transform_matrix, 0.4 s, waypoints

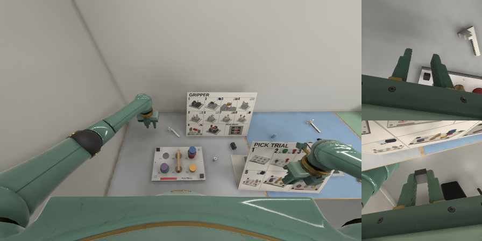R 197 -446 189, -17 0 -99, 0 -100 0, 19. L 517 186 118, 0 0 -100, -1 -100 0, 35. Base. Head 0 53. Camera 96 3 738, 60 0 -80, 0 -100 0
right matrix: 0.985 -0.005 -0.172 0.197 -0.005 -1.000 0.002 -0.446 -0.172 -0.001 -0.985 0.189; gripper: 0.019
left matrix: 1.000 -0.007 0.000 0.517 -0.007 -1.000 0.004 0.186 0.000 -0.004 -1.000 0.118; gripper: 0.035
base: 0.000 0.000 0.000
head: 0.002 0.926

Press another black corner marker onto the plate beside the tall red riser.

right matrix: 0.985 -0.005 -0.173 0.197 -0.004 -1.000 0.005 -0.448 -0.173 -0.004 -0.985 0.188; gripper: 0.009
left matrix: 1.000 -0.007 -0.001 0.518 -0.007 -1.000 0.007 0.184 -0.001 -0.007 -1.000 0.118
base: 0.000 0.012 -0.002
head: 0.003 0.925
